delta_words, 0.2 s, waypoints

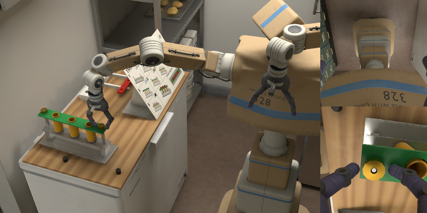R -311 1195 1379, 0 100 0, -94 0 34, 38, tips 0 -27 146, 0 27 147. L 341 955 1158, 0 100 0, -93 0 36, 126, tips 0 75 146, 0 -74 147. Base. Camera 1390, -3 63 78, 100 5 0

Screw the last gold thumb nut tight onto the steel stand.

R right 0 tipaway 0 close 2t500503500i500497500 L right 0 tipaway 0 B500500500
